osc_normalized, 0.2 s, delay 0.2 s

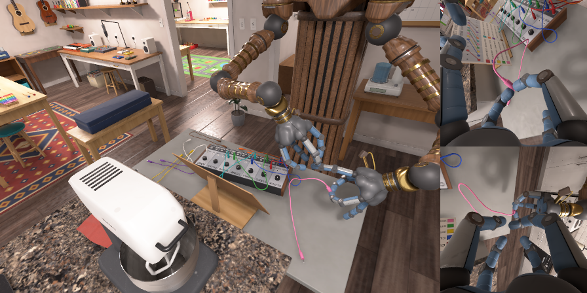R 674 183 332, -9 56 -82, 62 68 40, 51, tips 0 -36 179, 36 0 179, 0 35 179, -36 0 179. L 662 271 200, 13 -80 -59, -99 -14 -2, 4, tips 0 12 163, 126 0 171, 0 -12 163, -126 0 172. Base. Camera 1343 326 879, -62 -51 -59, -58 81 -9

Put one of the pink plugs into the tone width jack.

[-0.020, 0.146, -0.207, 0.000, 0.000, 0.000, 0.47, 0.000, 0.000, 0.000, 0.000, 0.000, 0.000, 0.000, 0.000, 0.000, 0.000, 0.000, 0.000, 0.005, -0.001, 0.003, 0.000, 0.000, 0.000, 1.00, 0.000, -0.007, -0.006, -0.013, 0.000, 0.007, 0.000, 0.012, -0.006, 0.010, 0.000, 0.005, 0.000, 0.000, 0.000]
